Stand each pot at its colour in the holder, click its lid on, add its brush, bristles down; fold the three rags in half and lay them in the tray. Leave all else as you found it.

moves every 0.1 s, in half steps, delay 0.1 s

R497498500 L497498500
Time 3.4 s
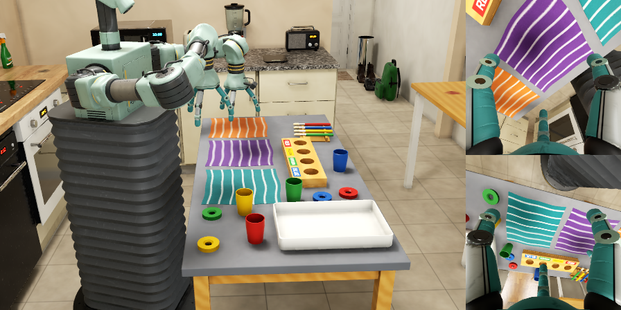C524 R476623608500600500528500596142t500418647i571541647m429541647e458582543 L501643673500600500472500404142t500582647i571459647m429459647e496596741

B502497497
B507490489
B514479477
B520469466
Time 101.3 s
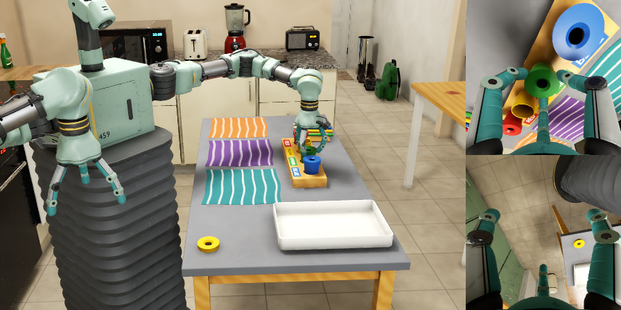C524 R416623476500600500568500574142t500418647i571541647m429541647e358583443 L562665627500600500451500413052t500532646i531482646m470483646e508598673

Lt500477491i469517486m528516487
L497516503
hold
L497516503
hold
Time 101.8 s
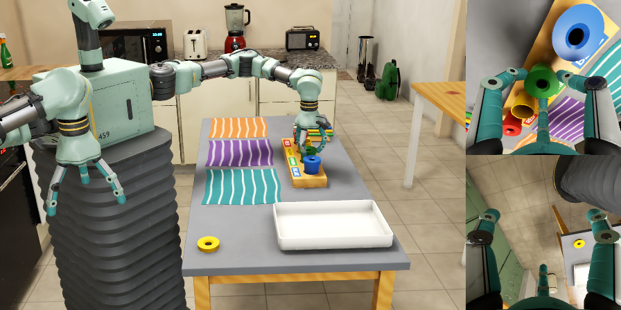C524 R416623476500600500568500574142t500418647i571541647m429541647e358583443 L562665627501600499451500413052t500531646i531481646m470482646e508598673

hold
L497508503
L497500503
L497490503
L497480503
L497474503
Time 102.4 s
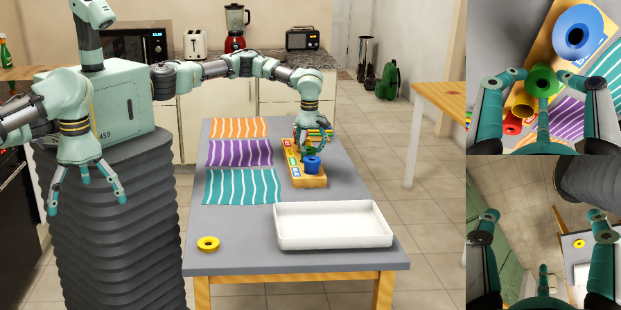C524 R417623476500600500568500574142t500418647i571541647m429541647e358583443 L562664627500600500451500413052t500532646i530481646m470483646e508598673

L497470500
L494476500
hold
L497494500
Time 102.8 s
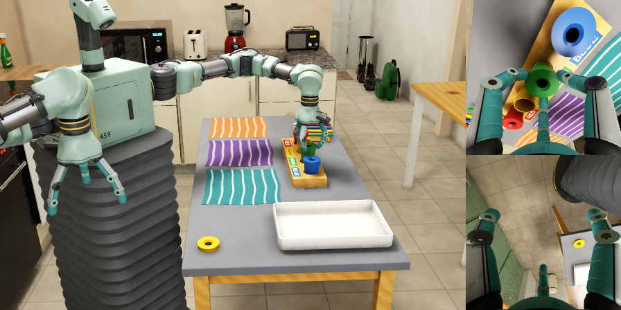C524 R416623476500600500568500574142t500418647i571541647m429541647e358583443 L561661627500600500451500413052t500532646i530481646m470483646e508597674

hold
hold
hold
hold
L497504500
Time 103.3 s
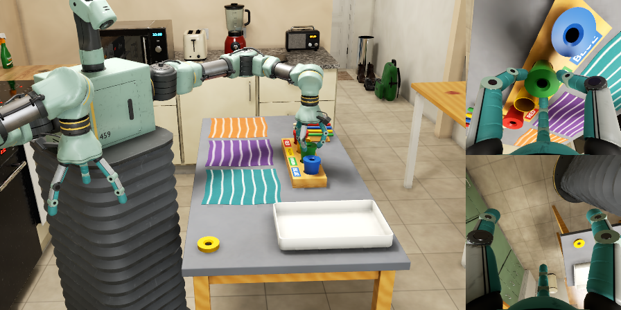C524 R417623476500600500568500574142t500418647i571541647m429541647e358583443 L562661627500600500451500413052t500532646i530481646m470483646e508598674

L497512500
L497518500i471519485m529516486
L497520500
L497512500
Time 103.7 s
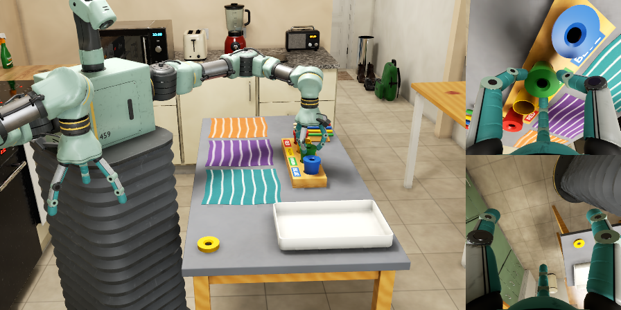C524 R417623476500600500568500574142t500418647i571541647m429541647e358583443 L562664627500600500451500413052t500532646i531482646m470483646e508598673

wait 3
L497498500t500488496i484510495m515508495
Lt500501500i499500500m501500500
Lt500501500i501499500m499499500
Lt500502500i502499500m498499500
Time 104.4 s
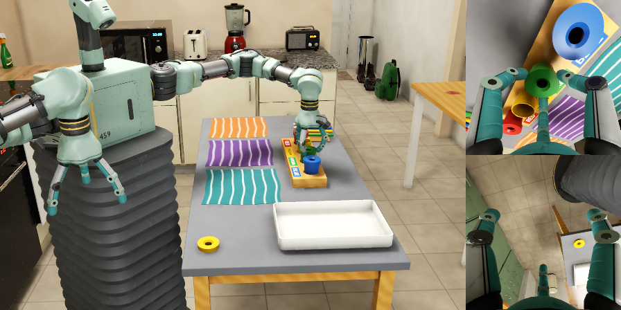C524 R417623476500600500568500574142t500418647i571541647m429541647e358583443 L562665627500600500451500413057t500534646i533480647m468481646e508598673

Lt500503500i503499500m498499500
Lt500509500i506497500m494497500
Lt500511500i507496500m492496500
Li505498500m495497500
hold
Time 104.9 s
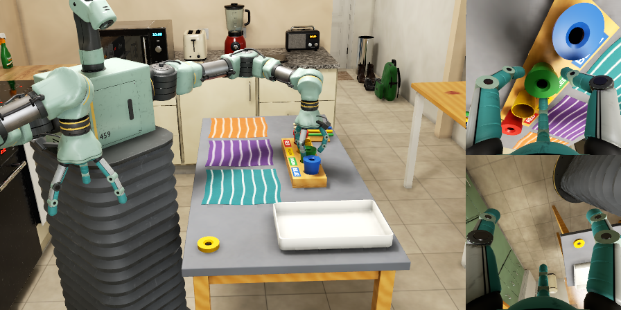C524 R417623476500600500568500574142t500418647i571541647m429541647e358583443 L562665627500600500451500413072t500544646i539477647m462478646e508598673

hold
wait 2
L497486500t500500501
L496474498t500501501i501499500m498499501
L491458490
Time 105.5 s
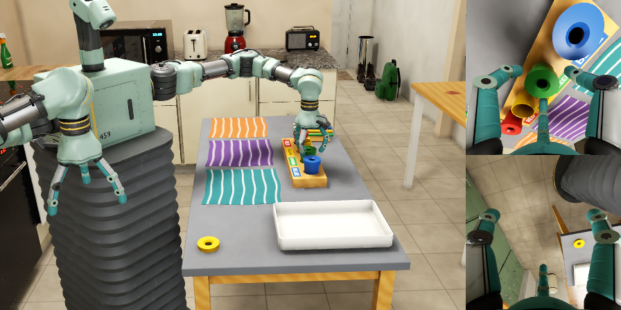C524 R417623476500600500568500574142t500418647i571541647m429541647e358583443 L562664627500600500451500413075t500546647i540477647m461477646e508598673

L479450476t500501500
L460460450
L444476426
L431490409
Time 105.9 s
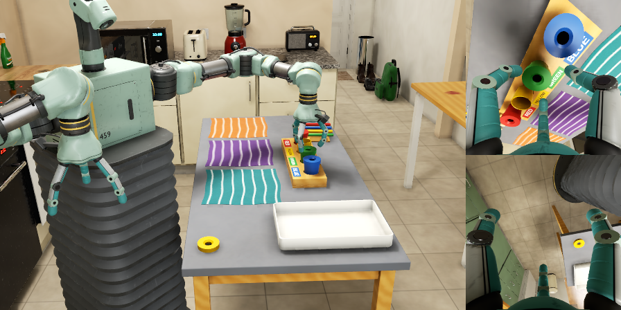C524 R417623476500600500568500574142t500418647i571541647m429541647e358583443 L558657622500600500451500413078t500547647i540477647m459476647e509597673

L427496402
Re503502500 L424496401e532498460
L424498401
L424496401
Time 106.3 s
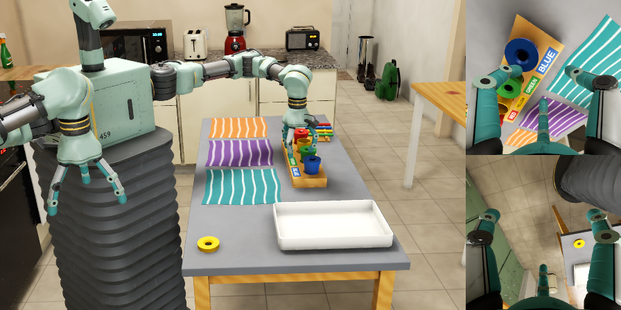C524 R417623476500600500568500574142t500418647i571541647m429541647e358583443 L546657606500600500451500413078t500547647i540477647m459476647e513597667

L424496401
L424496401
L424496401
L424498401
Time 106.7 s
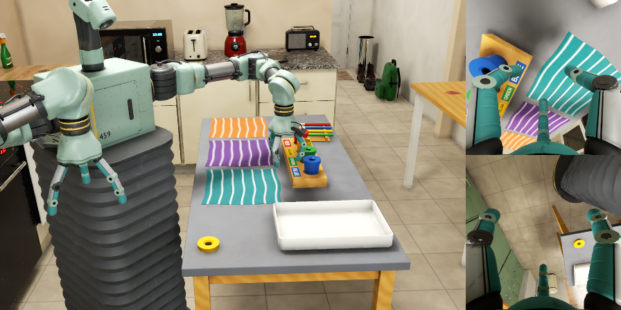C524 R417623476500600500568500574142t500418647i571541647m429541647e358584443 L533657589500600500451500413078t500547647i540477647m459476647e520598656

L424498401
L424498401
L424498401
L424498401
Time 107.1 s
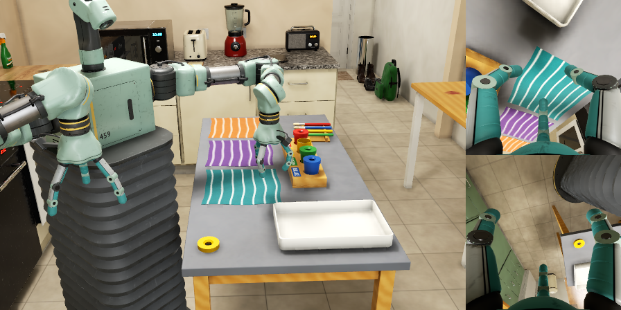C524 R417623476500600500568500574142t500418647i571541647m429541647e358584443 L521657572500600500451500413078t500547647i540477647m459476647e527600640

L424498401
L425496403
L425496403
L425496403
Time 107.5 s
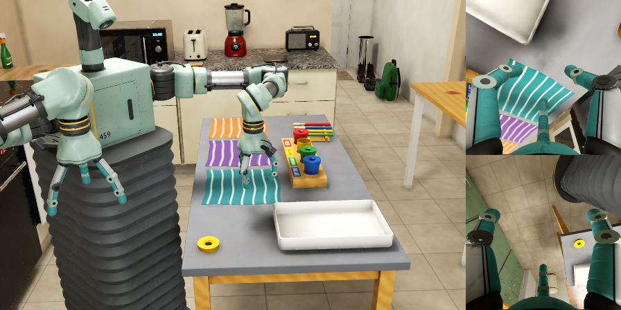C524 R416623476500600500568500574142t500418647i571541647m429541647e358584443 L508657555500600500451500413078t500547647i540477647m459476647e531602619

L425498403
L425498403
L425498403
L424498404
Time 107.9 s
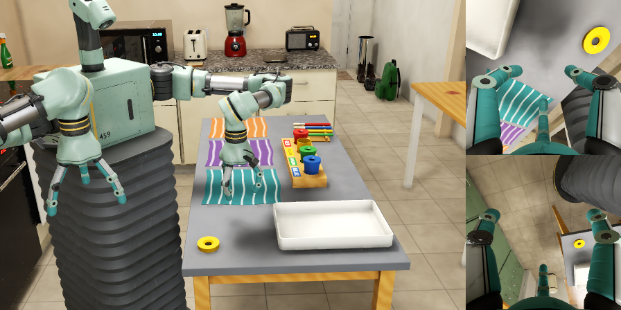C524 R416623476500600500568500574142t500418647i571541647m429541647e358583443 L496657538500600500451500413078t500547647i540477647m459476647e530603596

L424498404
L428504409
L435514416
L449536435
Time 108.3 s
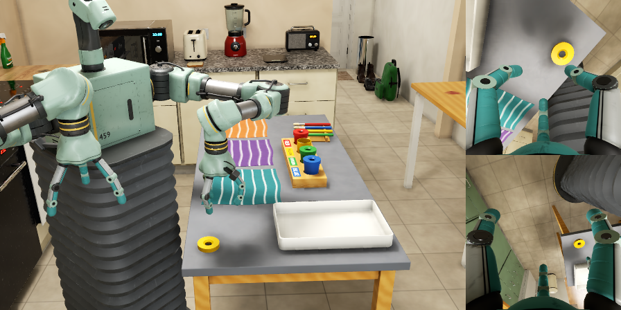C524 R416623476500600500568500574142t500418647i571541647m429541647e358583443 L483657522500600501451501413078t500547647i540477647m459476647e523604576

L467554457
L483568481
L495570494
L499560501
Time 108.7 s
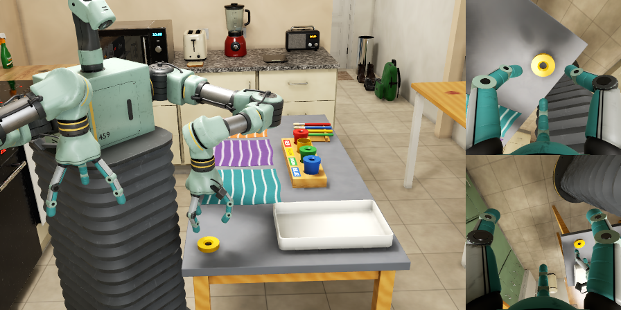C524 R416623476500600500568500574142t500418647i571541647m429541647e358583443 L478667514500600501451501413078t500547647i540477647m459476647e520611570

L500544503
L498524504
hold
hold
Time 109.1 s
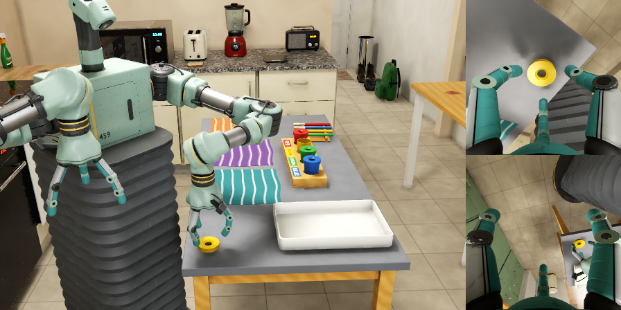C524 R416623476500600500568500574142t500418647i571541647m429541647e358584443 L478674514500600500451500413078t500547647i540477647m459476647e519615571

hold
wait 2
L501498504
L503498506
hold
